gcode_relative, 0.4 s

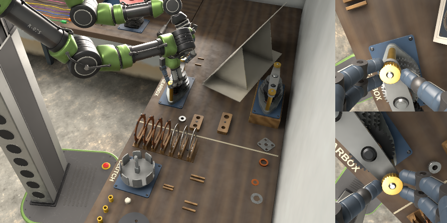R 518 92 944, 2 -3 -100, 70 -72 3, 19, tips 0 -19 145, 12 18 146, -12 17 147. L 560 251 943, -3 2 -100, 82 -57 -4, 19, tips 0 19 145, 12 -18 146, -12 -17 146. Base. Camera 609 -948 1863, -7 69 -72, 100 9 -1

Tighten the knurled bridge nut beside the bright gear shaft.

T1 G91 G1 X1.3 Y1.1 Z-0.4 A0.1 B-0.2 C-36.2 S4.3
T1 M100 (thumb) 0.0 0.9 -0.3
T1 M100 (index) 0.0 -1.1 -0.1
T2 G91 G1 X-0.6 Y-1.0 Z-0.1 A-0.4 B-0.2 C-36.4 S4.6
T2 M100 (thumb) 0.0 -1.0 -0.5
T2 M100 (index) 0.0 1.4 -0.1
T2 M100 (middle) 0.0 0.9 0.3
